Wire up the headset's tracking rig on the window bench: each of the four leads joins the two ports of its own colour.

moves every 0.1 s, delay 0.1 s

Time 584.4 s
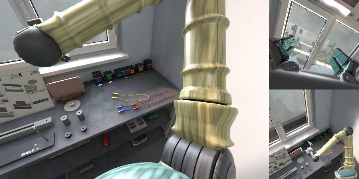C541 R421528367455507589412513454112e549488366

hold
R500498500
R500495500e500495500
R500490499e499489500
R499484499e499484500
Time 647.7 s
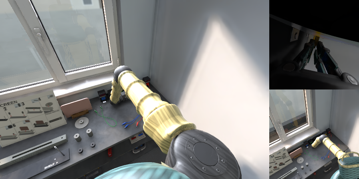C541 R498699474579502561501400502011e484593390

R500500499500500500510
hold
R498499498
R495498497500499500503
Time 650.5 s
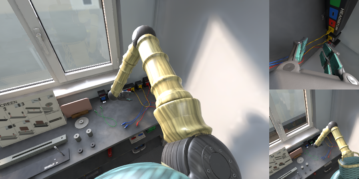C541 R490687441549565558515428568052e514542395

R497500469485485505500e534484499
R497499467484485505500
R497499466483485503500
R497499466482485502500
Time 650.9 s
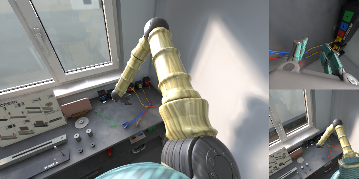C541 R488687426528583548501449586052e530533394

R497500466482485502500
R497500467483485502500e523492498
R498500468483485504500
R498500470484485505500
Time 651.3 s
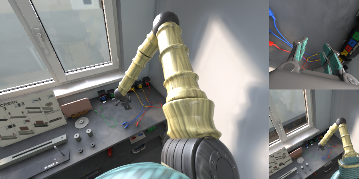C541 R487687411516594531481472594052e540529393

R498500471485485506500
R497499471485485507500
R497499471485485508500e531503498
R498500473486486509500e535509499
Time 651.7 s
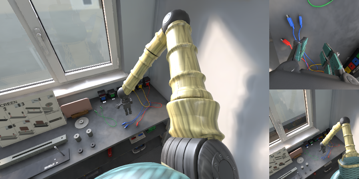C541 R485687398502599511461491592052e551528392

R499502475487487510500e536514500
R498505478489488509500e533519502
R499513486493493506500
R500519494497497502500
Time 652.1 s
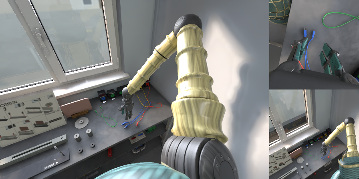C541 R484688388488599493445499583052e562535393

R499514499
hold
hold
hold
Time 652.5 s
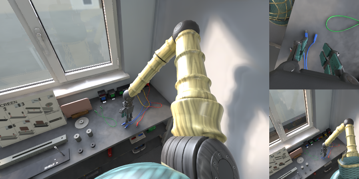C541 R484693387487599491444500583052e561538394

R500509497500505500481
R498518495500509500471
R498521495500509500500e487513506
R498520497500506500486
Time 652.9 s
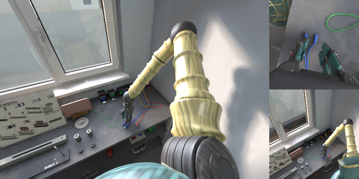C541 R484698386487599492451500587023e556541395

R499518497500503500500
R498515498
R498509499
hold
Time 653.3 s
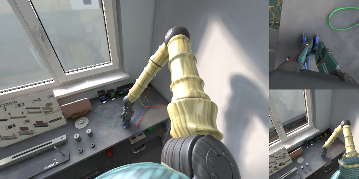C541 R483705385486599493455500589020e552545397

R500501499500500501500
hold
hold
R500501500500501500500
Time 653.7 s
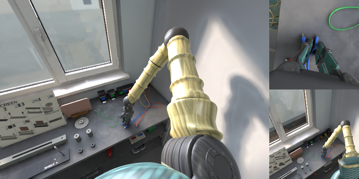C541 R483705385486599493455500589020e552545397

R500501500500502500490
R500500499500502500490
R500500500500501500484
hold
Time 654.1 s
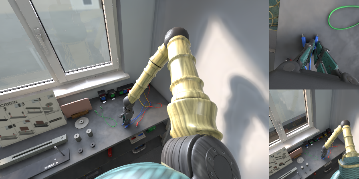C541 R483705385486599493457500590008e552545397

hold
hold
hold
hold
R498489500499501501500
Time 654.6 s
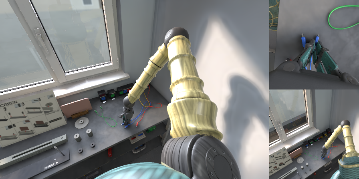C541 R483705385486599493457500590007e552545397

R495478503498504502500e516488495
R487478509496511505500e523495495
R479483515494518508500e526507497
R474486520492522509500e526513498
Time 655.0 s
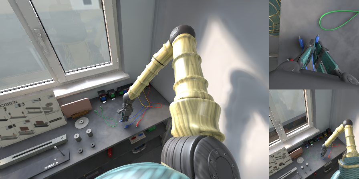C541 R478697389478597491472503596007e561544396

R470485523490525508500e522515499
R468484525489527507500e515515500
R467482526489528505500e508511501
R467483529488528503500
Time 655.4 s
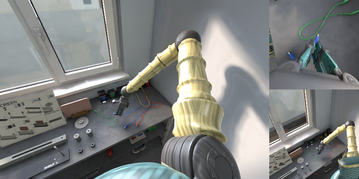C541 R466691398465593487505515599007e566548395

R468485529487528503500
R473488526487523506500
R479490521487518510500
R484492518488515512500
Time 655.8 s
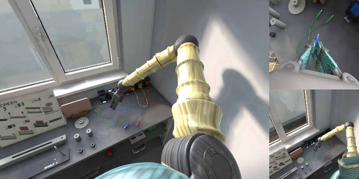C541 R454685411454587484538536585007e567554396

R487493516489513512500
R487494515489511512500
R488495514489510512500
R490495513489509511500
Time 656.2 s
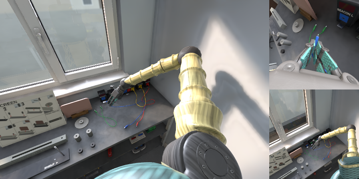C541 R447682419435573479545559566007e577571396

R490496513489508510500
R490496513489507510500
R490496512488507511500
R490496512487507511500
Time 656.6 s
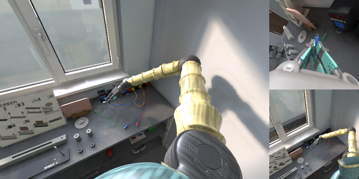C541 R443680424424560476543574552007e578579395

R490496513487506511500
R490495513487506511500
R490495513486505511500
R490495513485504512500
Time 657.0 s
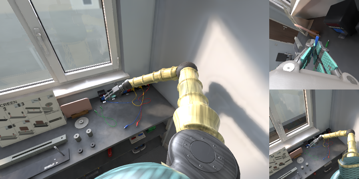C541 R439678430413542473533589531007e578590395

R490496513485504512500
R492497510488503509500
R494498506492502506500
R497498502496501503500
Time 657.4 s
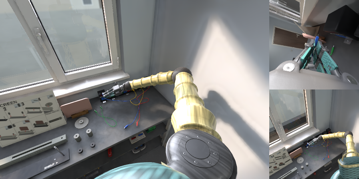C541 R435677436407522471520597510007e572600395

hold
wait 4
R499499499
hold
R499500498
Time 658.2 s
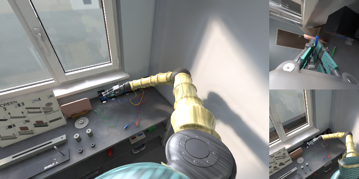C541 R435676436407521471519598509007e572600395

hold
hold
hold
R499512499498500503500e497515497
R499526499497500507500
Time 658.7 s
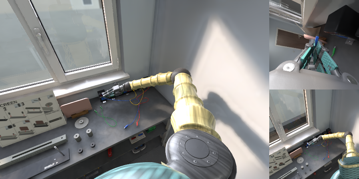C541 R435677436407520471518598509007e571603395

R499539499496501509500
R499543499495501510500
R500538498496500507500
R500527498
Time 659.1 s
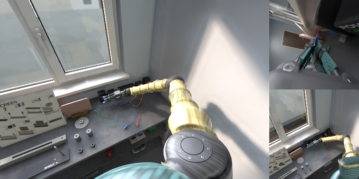C541 R435694435405506470506600503007e562619392

R499514499
hold
hold
hold
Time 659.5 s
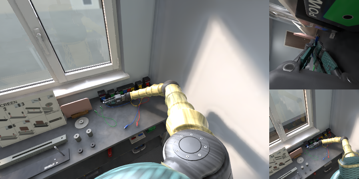C541 R435699436405505470505600502007e560621392

hold
R498500504498500501500
R495500509496500502500
R495500507497500502500
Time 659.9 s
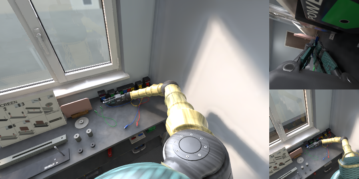C541 R434699438405503469503600499007e557622392

R497500503
R499499502
R498499502
R498500502
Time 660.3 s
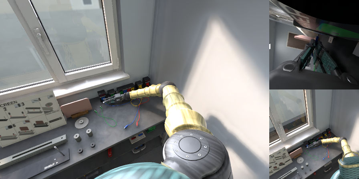C541 R433699439405502469503600498007e555623392

R497499503
hold
hold
hold
R499499502
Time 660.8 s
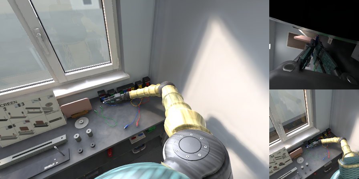C541 R432700440405502469503600498007e554624392

R498499503
hold
hold
R498500504501501500500
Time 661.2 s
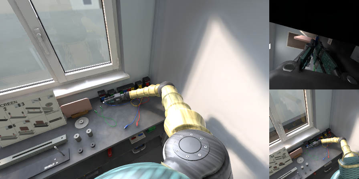C541 R432700440405502469503600498007e554624392

R497500505501501501500
R496500506
R496500506
hold
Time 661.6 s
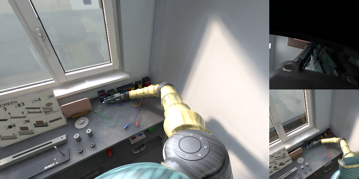C541 R432700441405501469501600499007e552625392

hold
R498499503
R499499500
R500499499
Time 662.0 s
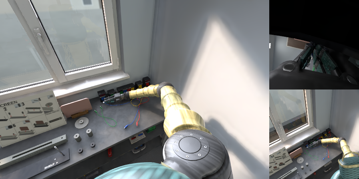C541 R432700441405501469502600499007e553624392

R501500498
hold
hold
R500499499501500500510
hold
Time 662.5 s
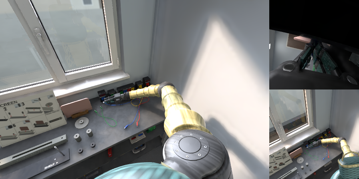C541 R432700441405501470502600499007e554624392

R502499500
R505499501
R510497503500500500503
R512492504500500500506
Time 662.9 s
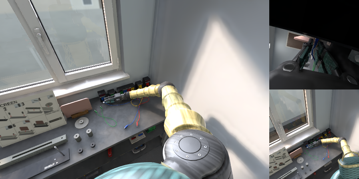C541 R434700441405502470502600500019e555624392

R509481503
R505472501
R502472500
R501479499
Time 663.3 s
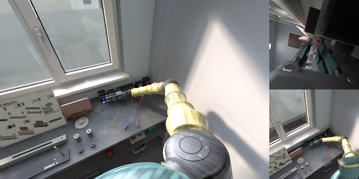C541 R437691443405501470502600500023e562617393

R500488499
hold
hold
hold
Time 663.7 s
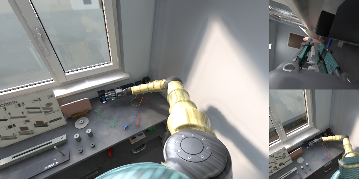C541 R437687443405502470502600500023e563615393

hold
hold
Re496494503
Re493488505
Re490486506
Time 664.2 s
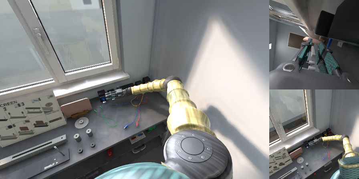C541 R437687443405501470502600500023e561612394

R499499499e491487505
Re489488506
Re488487506
Re489488505
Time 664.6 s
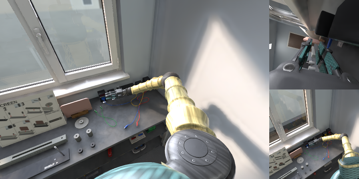C541 R437687443405501470501600500023e557607397

hold
R500499500500500499500
hold
hold
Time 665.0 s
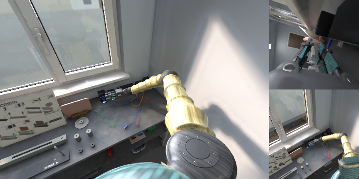C541 R437687443405502470502600500023e555605398

R499500499
R499500499500500500503
R502499498503499499503
R505499496507499496505
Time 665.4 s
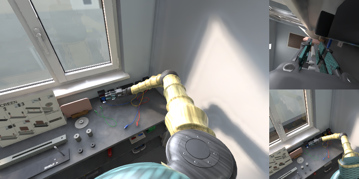C541 R438687442405503470503600501026e556604397

R508499493512498493500
R511500489517498491503
R513500489520497490500
R514500489520495489504
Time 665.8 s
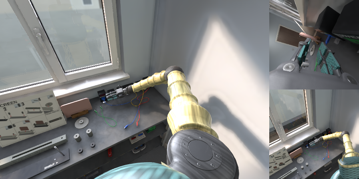C541 R442687439407522470514596525032e564595398

R514499489520494489500
R514500488520493489504
R515500488520492489500
R515499488520491489505
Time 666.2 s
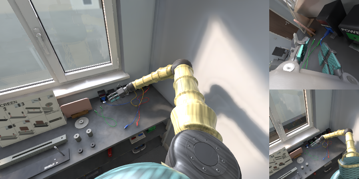C541 R449687434415545472525580554041e571584397

R516499487519490489500
R516500487518488489504
R516500487518487489500
R516500487518486489500
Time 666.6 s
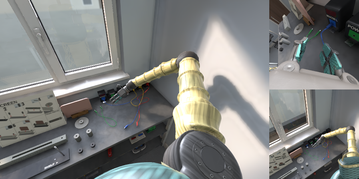C541 R456687428429565475525557578050e574571396

R517500487517484489500
R517499486516483489500
R518499486516482489500
R519500486516481490500
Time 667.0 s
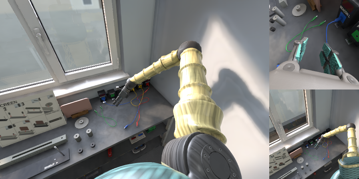C541 R463687423446581478510532594050e571557396

R519500485515480490500
R520499484514479490500
R523499482513475493500
R526499479512471498500
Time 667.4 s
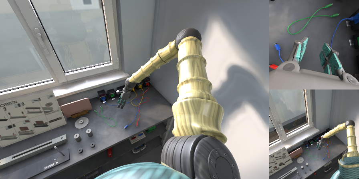C541 R473687416462591483481511598050e566544394

R529499477510468501500
R530499477509467502500
R529499478509467501500
R527498478508467499500
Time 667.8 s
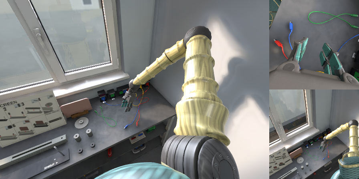C541 R484687407468593480442497581050e574543391

R526498478507468498500
R526499478506469497500
R526499479505470496500
R525499481504470494500
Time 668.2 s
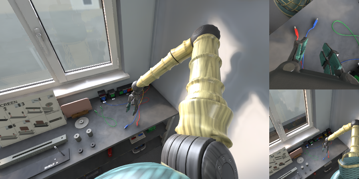C541 R497687397482596478408492539050e582540388

R523500482503472494500
R521501483502474493500
R516509487501481494500
R507517494500491497500
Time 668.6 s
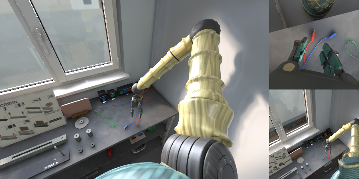C541 R505687390497598478400498504050e579536388

R502517498
R500508500e499507503
R499501499500500500500
R499498499
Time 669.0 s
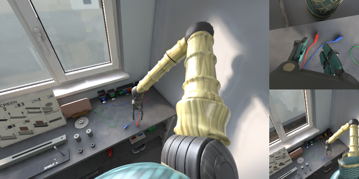C541 R506693389500597478400500500050e575539390

R499499499500500500488
R500503499500505500500
R502509497500512500478
R503515496500515500500
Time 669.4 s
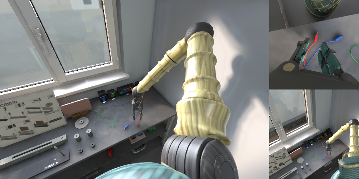C541 R507695389498597478400500508027e574539391

R502519494500513500494
R500521494500508500500
R499521495
R499515497500501500500
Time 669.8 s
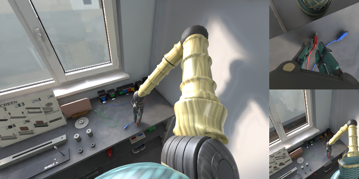C541 R507704387496597478402500521021e570544393

hold
hold
R501500499
R501500500500501500500e506502499
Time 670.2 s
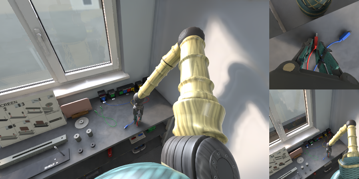C541 R507705387495597478402500522021e569544394

Re505502499
hold
hold
R500500500500500500479
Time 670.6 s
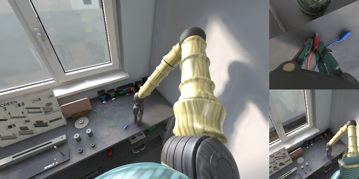C541 R507705387495597478403500523021e570544394

hold
hold
R499499499
R499499499
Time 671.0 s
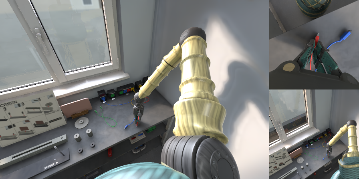C541 R507705387495597478403500523008e570545393

hold
hold
R500488501501501499500
R499478503502503498500
